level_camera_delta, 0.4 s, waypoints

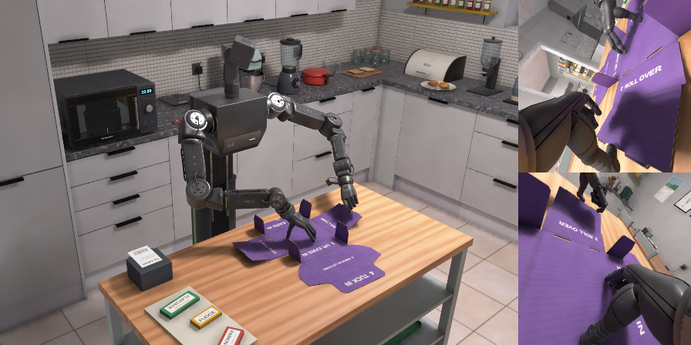R 176 1094 1746, 2 100 -1, 100 -2 -8, 81, tips 13 -10 103, 18 89 104, 3 88 105, -10 90 102, -24 88 86. L 395 1066 1898, 33 90 -29, 22 22 95, 33, tips 11 -8 92, 13 -70 91, 5 -37 63, -8 -33 56, -18 -33 50. Base. Camera 1107, 1 42 91, 100 -1 0

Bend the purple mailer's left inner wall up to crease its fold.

R496511500501500505491t500500500i500500500m502487503r499500500l500500500 L469444477500500500497t503498499i500500500m500500500r500500500l500500500 B500500500
